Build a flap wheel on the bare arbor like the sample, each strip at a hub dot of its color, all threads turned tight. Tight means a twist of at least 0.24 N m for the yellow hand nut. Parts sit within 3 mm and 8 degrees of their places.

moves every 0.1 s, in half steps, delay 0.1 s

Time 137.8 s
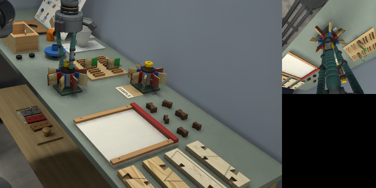C528 R446642564500600500446500584033e398535569

R498500502500566500500
R498500502500534500500
hold
R500500502500502500500
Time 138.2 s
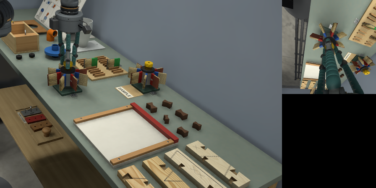C528 R446642564500600500484500599033e397536570

hold
hold
R498500502500488500510
R498500502500470500509
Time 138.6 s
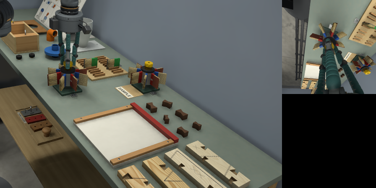C528 R446642564500600500485500599033e398536570

R500500500500432500500
R502500498500398500500
R500500498500384500500
R500500500500380500500
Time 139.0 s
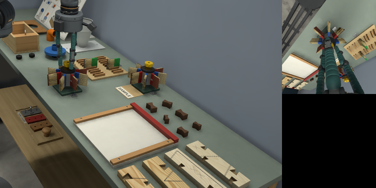C528 R446642564500600500443500582042e398535569

R500500502500380500500
R500500500500380500500
R500500498500380500500
R500500500500380500500
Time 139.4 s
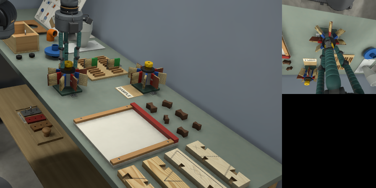C528 R446642564500600499400500496042e398535567

R500500500500378502500
R500500500500380502500
R500500500502380500500
R500500500502380500500
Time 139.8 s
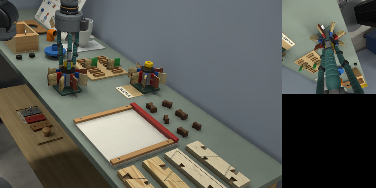C528 R446642564500600500441500419042e398534565

R500500500500380500500
R502500500500380500500
R500500500500380502500
R500500500500380502500
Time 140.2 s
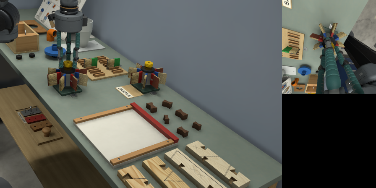C528 R446642564501600500526500403042e398533561

R500500500500380500500
R500500500500380500500
R500500500500378500500
R500500500500378502500
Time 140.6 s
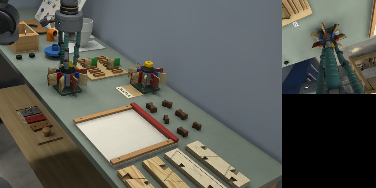C528 R446642564500600500592500460042e399533557

R500500500500380502500
R500500500500382500500
R500500500500380500500
R500500500500384500500
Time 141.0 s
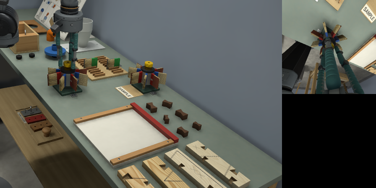C528 R446642564500600500589500546042e400533553

R502500500502408502500
R500500500502438502487
R500500500500478500500
R500500500500516500500
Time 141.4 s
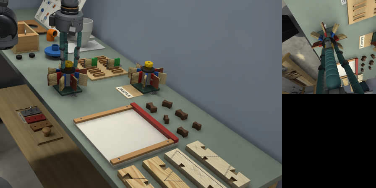C528 R446642564499600500549500587041e401533549

R500500500500564500500e494500517
R500500502500602500500
R500500502500618500500
R500500502500620500500
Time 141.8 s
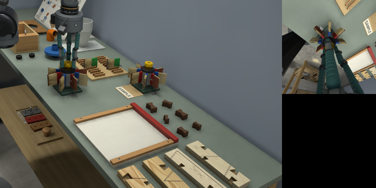C528 R446642564500600500586500552034e400533552

R500500502500620500500
R500500502500620500500
R500500502500620500500
R500500502500620500500
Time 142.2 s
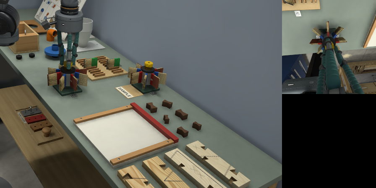C528 R446642564500600500594500466034e399533556

R500500502500620500500
R500500502500620500500
R500500502500622500500
R500500502500622500500
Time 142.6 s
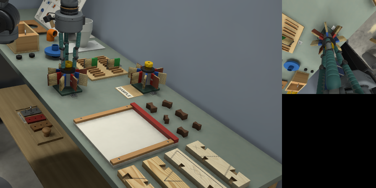C528 R446642564500600500532500405034e399534560

R500500502500620500500
R500500502500620500500
R500500502500620500500
R500500502500622500500
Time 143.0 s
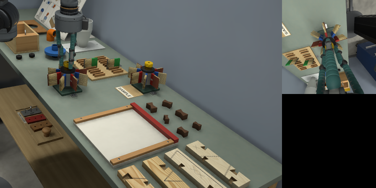C528 R446642564500600500446500416034e398534563

R500500502500622500500
R500500502500620500500
R500500502500620500500
R500500502500620500500
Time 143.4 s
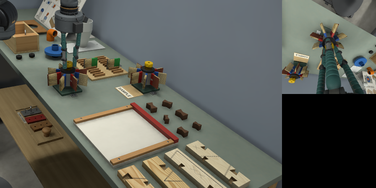C528 R446642564500600500401500489034e398535566

R500500502500622500500
R500500502500622500500
R500500502500620500500
R500500502500616500500
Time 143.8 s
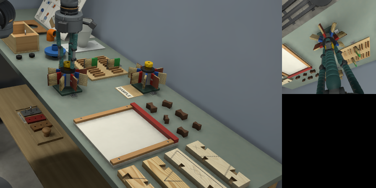C528 R446643564500600500430500571034e398535569

R500500502500594500500
R500500502500564500500
R500500502500534500500
hold
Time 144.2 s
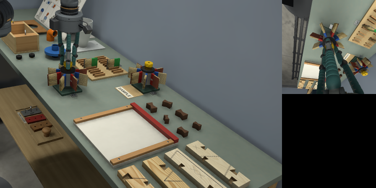C528 R446643564500600500483500599034e397536570

hold
hold
R500500502500488500510
R500500502500470500508
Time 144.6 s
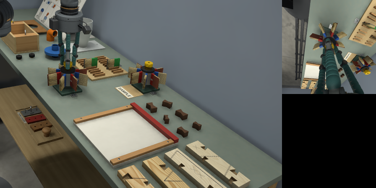C528 R446643564500600500484500599034e397536570

R500500502500434500500
R500500500500400500500
R500500498500384500500
R500500498500380500500
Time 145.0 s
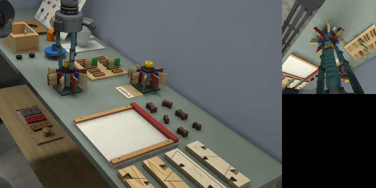C528 R446643564500600500435500576042e397536569

R500500500500380500500
R500500500500380500500
R500500500500380500500
R500500500500380502500
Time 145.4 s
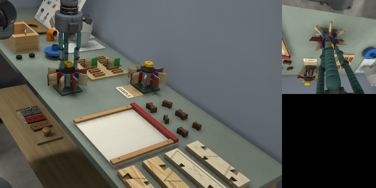C528 R446643564501600500400501497042e398535568

R500500500500380502500
R500502500500380500500
R500500500500380500500
R500500500500380500500
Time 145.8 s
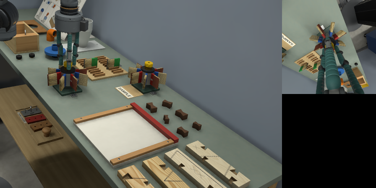C528 R446643564501600500440500420042e398534565

R500500500500380502500
R500500500500380502500
R500500500500382502500
R500500500502382500500
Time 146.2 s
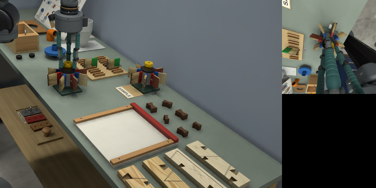C528 R446643564500600499525499403042e398534562

R500500500502380500500
R500500498500384502500
R500500500500408502500
R500500500500438500484
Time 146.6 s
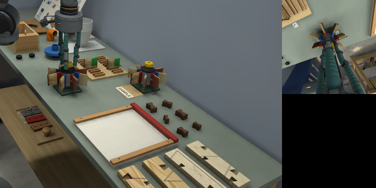C528 R446643564500600500589500455042e399533557

R500500500500478500500
R500500500500516500500
R500500500500562500500
R500500502500596500500
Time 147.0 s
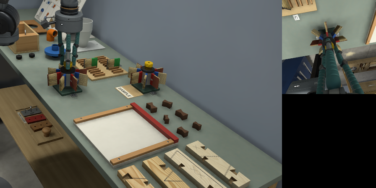C528 R446643564500600500592500461034e399533556

R500500502500612500500
R500500502500614500492
R500500502500614500500
R500500502500614498500
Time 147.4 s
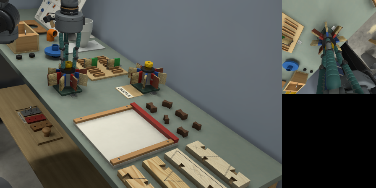C528 R446643564500600500535500406034e399534560

R500500502500614498500
R500500502500614498500
R500500502500614498500
R500500502500614498500
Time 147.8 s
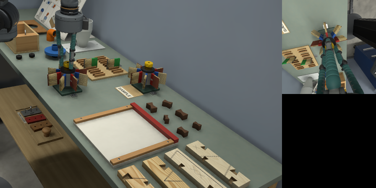C528 R446643564500600500453500412034e398534563

R500500502500614498500
R500500502500614500500
R500500502500614500500
R500500502500614498500
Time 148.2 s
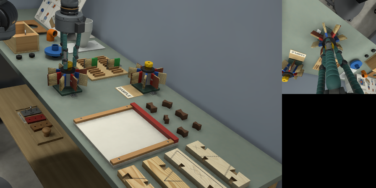C528 R446643564500600500403500477034e398535566

R498500502500616500500
R498500502500612500500
R500500502500592500500
R500500502500568500500
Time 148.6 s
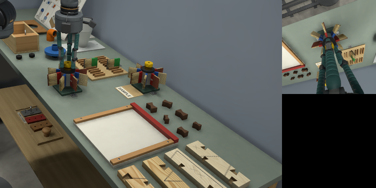C528 R446643564500600500415500553034e398535568

R500500502500540500500
hold
hold
R498500502500512500500
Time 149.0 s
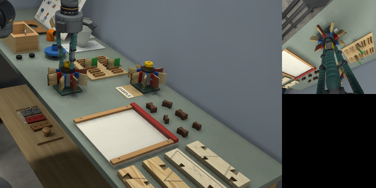C528 R446643564500600500430500571034e398535569

R498500502500524500500
R498500502500540500500
R500500502500550500500
R500500500500554500500
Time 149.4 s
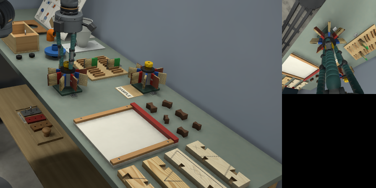C528 R446643564500600500446500584033e398536569

R500500500500552500500
R500500502500536500500
hold
hold
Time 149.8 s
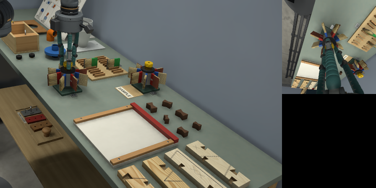C528 R446643564500600499471500596034e398536570

R498500502500502500510
hold
hold
hold
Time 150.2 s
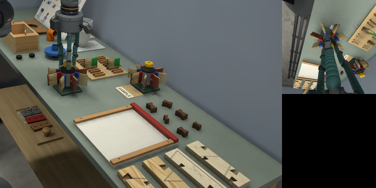C528 R446643564500600500474500596044e398536570

R502496498500498500540
R502478498500498500540
R500454500500500500540
R500428500500500500540
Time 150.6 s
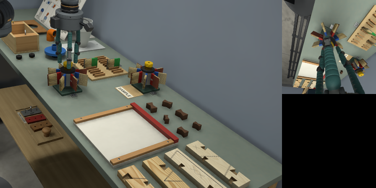C528 R446639564500600499473500596059e397536570

R500412500500500500540
R500404500500500500538
R500406500
R500422500
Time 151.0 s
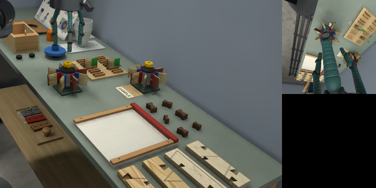C528 R446620564501600499473501596094e389534570

R500444500
R502472500
R502492500
hold
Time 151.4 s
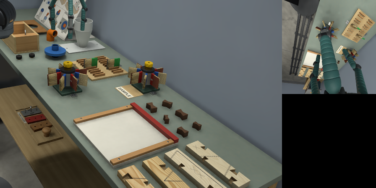C528 R446610564501600499473501596110e387533569

hold
hold
hold
hold
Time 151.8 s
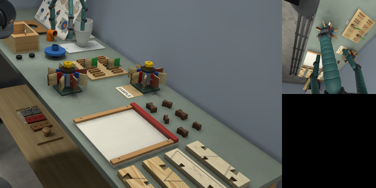C528 R446610564500600499473501596110e387533569

hold
hold
hold
hold
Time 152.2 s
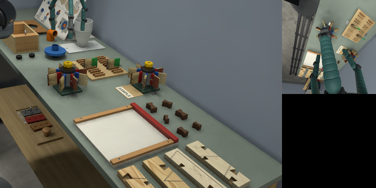C528 R446610564500600499473500596110e387533569

done
